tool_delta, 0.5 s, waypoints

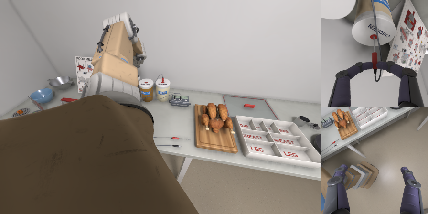R 365 233 -246, 19 85 50, 78 18 -60, 126, tips 0 -74 146, 0 74 147. L -221 419 825, -36 63 69, -88 0 -47, 7, tips 0 13 130, 0 -10 131. Base. Head 67 45. Camera 645, 0 70 71, 100 0 0

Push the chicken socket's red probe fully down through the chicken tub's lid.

R500501500500500500500 L508500505500500500493t500490494i500517489 B500500500 E499500
